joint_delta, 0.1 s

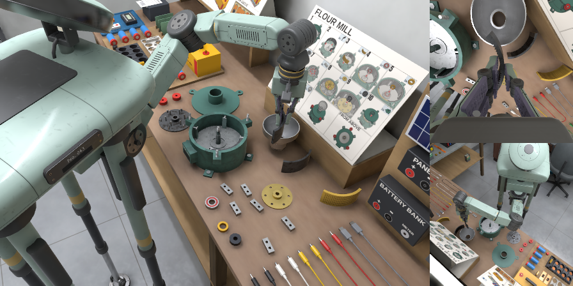R joints -3 117 71 97 61 103 61, 504 -365 996, 1 -1 -100, 29 -96 1, 10. Torso joints 552. Base. Camera -224 -598 1651, 59 38 -71, 53 -85 0

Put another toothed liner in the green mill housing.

R396505464573467496344490 B500500500
